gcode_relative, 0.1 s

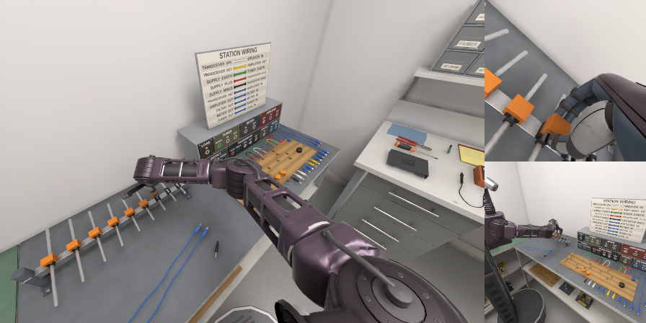R 612 78 960, 0 0 -100, 96 28 0, 18, tips 12 23 104, 20 54 106, 5 54 105, -8 35 48, -18 35 43. Base. Head -28 42. Camera 126 -40 1453, 65 -35 -67, -47 -88 0

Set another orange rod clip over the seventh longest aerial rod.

G91 G1 X-0.1 Y0.5 Z-3.2 A0.0 B0.0 C0.0 S3.3
